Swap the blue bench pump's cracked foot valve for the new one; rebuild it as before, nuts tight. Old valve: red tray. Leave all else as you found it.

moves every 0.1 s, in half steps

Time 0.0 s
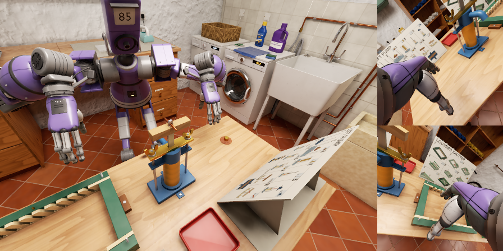C539 R425593338500600500533500406096t515488623i521606624m504606625r487607622e352580378 L524608403500600500467500594096t515512623i521394624m504394625r488393622e547599482

hold
R500496500 L500496500
R500488500e501490503 L500488500e499494497
R499476502e501478503 L500476500e496484498
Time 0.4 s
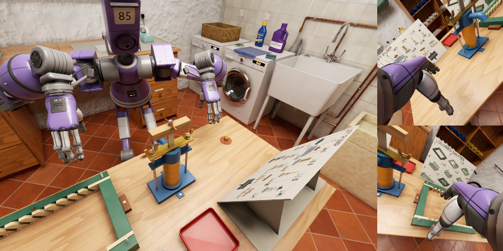C539 R425591338500600500533500406096t515488623i521606624m504606625r487607622e352579378 L524606403500600500467500594096t515512623i521394624m504394625r488393622e547599481

R499464502e500466504 L499464502e496472498
R500456500e502458505 L499458502e496468495
R500448500e503452506 L500448500e496464491
R500440500498500499500e503448506 L501442498498500499500e496458491
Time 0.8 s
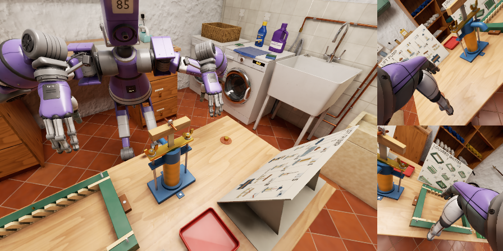C539 R425581339500600500533500406096t515488623i521606624m504606625r487607622e353571379 L524596403500600500466500594096t515512623i521394624m504394625r488393622e546592480

R500448500e502452505 L500446500e497458494
R500456500e502456505 L500456500e497462496
R500460500e503460504 L500460500e497466496
R500462500e502462505 L500464500e496466498
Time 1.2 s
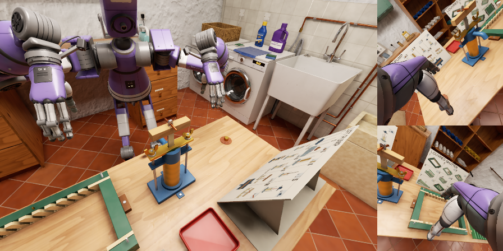C539 R425571339500600499533499406096t515488623i521606624m504606625r487607622e353561380 L524586403500600499467501594096t515512623i521394624m504394625r488393622e545584479

R500462500e502462505 L500462500e496466498
R500460500e502458505 L500460500e496462498
R500458500e502456505 L500458500e496462498
R500456500e502456505 L500456500e496460498
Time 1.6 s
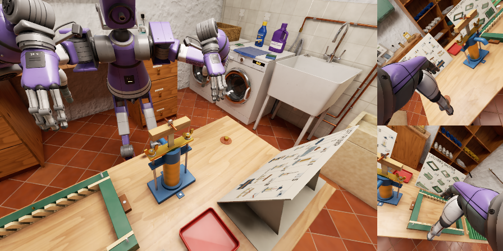C539 R425563339500600499533499406096t515488623i521606624m504606625r487607622e353553381 L524578403500600499467501594096t515512623i521394624m504394625r488393622e545577478

R500456500e501454507 L500456500e497458501
R500458500e501456507 L500458500e497460501
R500460500e499456506 L500460500e496462503
R500456500e501454507 L500456500e495460502
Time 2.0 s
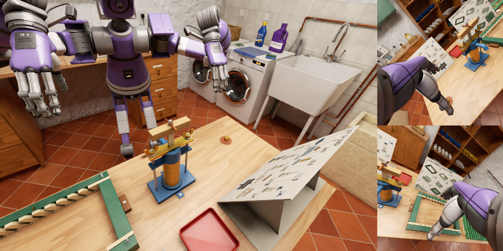C539 R425554339500600499533499406096t515488623i521606624m504606625r487607622e354543383 L524569403500600499467501594096t515512623i521394624m504394625r488393622e544568478

R500454500e500450509 L500454500e496456503
R499456502e500452509 L500456500e495458504
R499458502e499452511 L500458500e495456504
R500456500e501452512 L500456500e494458503
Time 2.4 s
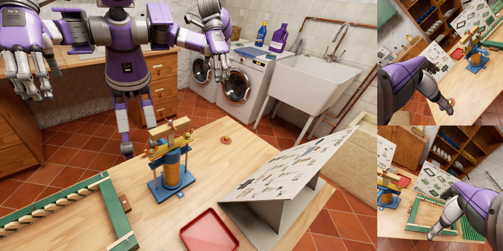C539 R425545339501600499533499406096t515488623i521606624m504606625r487607622e354533385 L524560403500600499467501594096t515512623i521394624m504394625r488393622e543559479

R501464498e501454512 L500464500e492460507
R501472498e497456514 L498472499e492460514
Re496468512 L501486498e494472511
R499502497502500501500 L501498498502500501500e495492502
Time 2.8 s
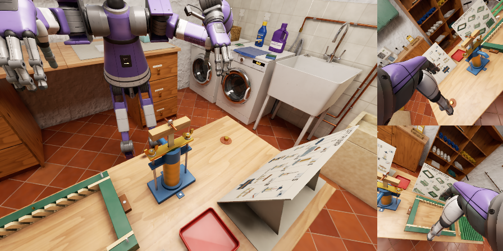C539 R425540339500600499533499406096t515488623i521606624m504606625r487607622e353525387 L524556403500600500467501594096t515512623i521394624m504394625r488393622e542552481

R501506498 L500504500
hold
hold
hold
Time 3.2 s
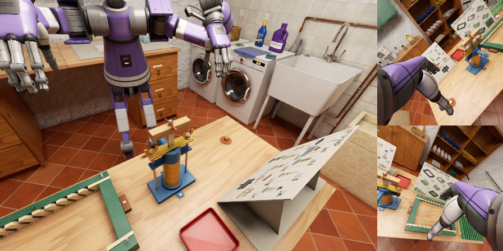C539 R425541338500600500534500406096t515488623i521606624m504606625r487607622e353524387 L524556403500600500467500594096t515512623i521394624m504394625r488393622e541552481

hold
R502500501501500498500
R506504506504500493500
R514508512509502487500
R524512520516502479500
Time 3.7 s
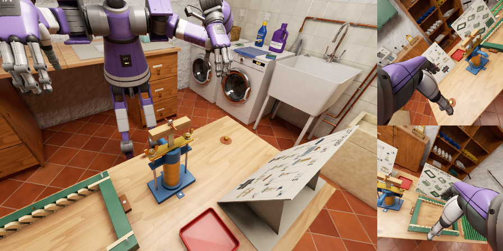C539 R427542340505600503533501406096t515488623i521606624m504606625r487607622e353526387 L524556403500600500467500594096t515512623i521394624m504394625r488393622e541552481

R532514529523504469500e490518501
R539516537530506462500e485520503
R544512544538508455500e482524504
R547506552545510450500e479530505
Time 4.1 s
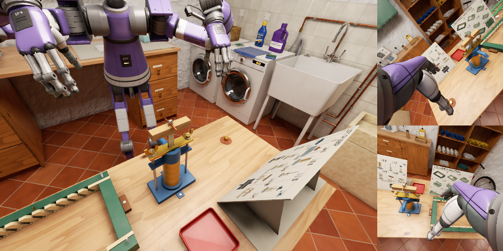C539 R436545348530593522531512406096t515488623i521606624m504606625r487607622e351530388 L524556403500600500467500594096t515512623i521394624m504394625r488393622e541552481

R548496558556514442500e476534507
R546482561566518440500e475536509
R540468560576520439500e473538513
R532454558586522437500e469540515
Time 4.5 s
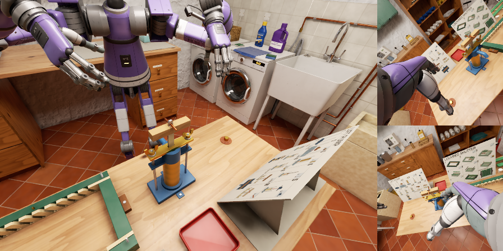C539 R447541361566556551531541414096t515488623i521606624m504606625r487607622e346537389 L524556403500600500467500594096t515512623i521394624m504394625r488393622e541552481

R522436548600526436500e464542519
R507428533610526439500e466542520
R490420515620526442500e464540524
R476420494631524443500e463538526
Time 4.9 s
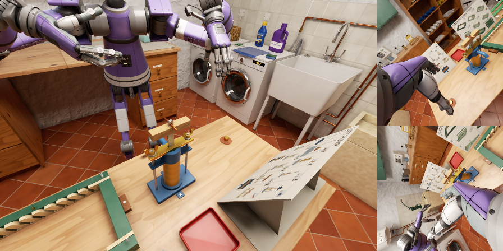C539 R449523369585480549545577454096t515488623i521606624m504606625r487607622e339545393 L524556403500600500467500594096t515512623i521394624m504394625r488393622e541552481

R462426473638522447500
R448440454644518448500
R437458439647514450500
R431482426652508450500
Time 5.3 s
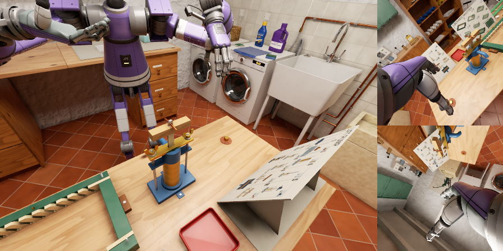C539 R439509358570430486571565525096t515488623i521606624m504606625r487607622e331552400 L524556403500600500467500594096t515512623i521394624m504394625r488393622e541552481

R430506424649504451500
R430532424649502451500
R434552433646502452500
R437572443646502452500
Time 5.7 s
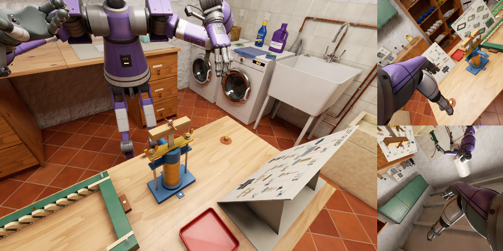C539 R424515340548463421582488555096t515488623i521606624m504606625r487607622e323555407 L524556403500600500467500594096t515512623i521394624m504394625r488393622e541552481

R447586460638502454500
R454594475631502455500
R464596492624504456500
R469596506618506459500
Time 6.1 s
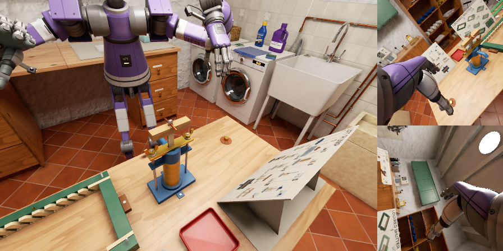C539 R414537334546532417567427509096t515488623i521606624m504606625r487607622e317556414 L524556403500600500467500594096t515512623i521394624m504394625r488393622e541552481

R475592521611508462500
R479584530604508467500
R485576537592510472500e482492520
R487566541583510477500e485494519
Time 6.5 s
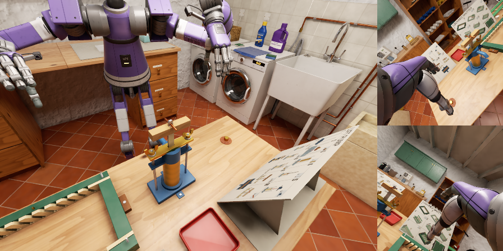C539 R410554340554567449549426454096t515488623i521606624m504606625r487607622e313554419 L524556403500600500467500594096t515512623i521394624m504394625r488393622e541552481

R491558543574510481500e490494515
R493544539565510485500e489490512
R493540537556508489500e493492510
R495528529541506491500
